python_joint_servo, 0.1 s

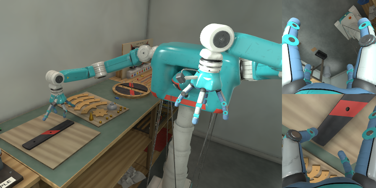R joints 18 63 -5 74 -119 96 -91, 405 -612 953, -1 0 -100, -10 -99 0, 61, tips 0 -37 123, 93 0 112, 0 38 123, -95 0 110. L joints 100 42 -68 82 -76 102 -27, 485 124 1242, 0 0 -100, 0 -100 0, 126, tips 0 73 123, 73 0 123, 0 -73 123, -73 0 123. Torso joints 560. Base. Camera 1025 177 1504, -83 -40 -40, -46 89 7
right.servo_j([0.321, 1.093, -0.081, 1.289, -2.069, 1.684, -1.585])
right.gripper.move(0.061)
right.move_thumb(0.000, -0.037, 0.123)
right.move_index(0.093, 0.000, 0.112)
right.move_middle(0.000, 0.038, 0.123)
right.move_ring(-0.095, 0.000, 0.110)
left.servo_j([1.745, 0.737, -1.188, 1.423, -1.320, 1.776, -0.478])
left.gripper.move(0.126)
left.move_thumb(0.000, 0.073, 0.123)
left.move_index(0.073, 0.000, 0.123)
left.move_middle(0.000, -0.073, 0.123)
left.move_ring(-0.073, 0.000, 0.123)
torso.move(0.560)
base.move(0.000, 0.000, 0.000)

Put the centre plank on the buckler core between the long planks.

right.servo_j([0.488, 1.031, -0.167, 1.086, -2.129, 1.642, -1.725])
right.gripper.move(0.062)
right.move_index(0.095, 0.000, 0.110)
right.move_ring(-0.096, 0.000, 0.109)
left.servo_j([1.746, 0.736, -1.188, 1.423, -1.318, 1.777, -0.477])
